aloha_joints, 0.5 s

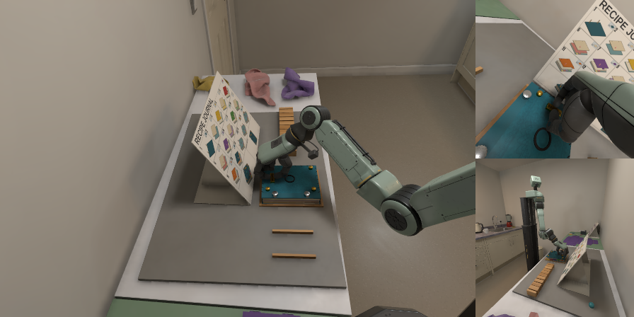R joints 50 22 90 30 -87 -49, 541 -369 50, 3 0 -100, 100 7 3, 1, tips 22 40 129, 24 67 131, 8 53 82, -14 50 73. Torso joints 685. Base. Camera 499 372 817, 15 -73 -67, -99 -12 -8
[0.873, 0.384, 1.562, 0.530, -1.518, -0.858, 0.01, 0.022, 0.040, 0.129, 0.024, 0.067, 0.131, 0.008, 0.053, 0.082, -0.014, 0.050, 0.073, 0.685, 0.000, 0.000, 0.000]

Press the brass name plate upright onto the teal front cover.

[0.872, 0.379, 1.514, 0.531, -1.474, -0.882, 0.00, 0.025, 0.064, 0.116, 0.029, 0.046, 0.117, 0.008, 0.053, 0.078, -0.014, 0.051, 0.069, 0.684, 0.000, 0.000, 0.000]
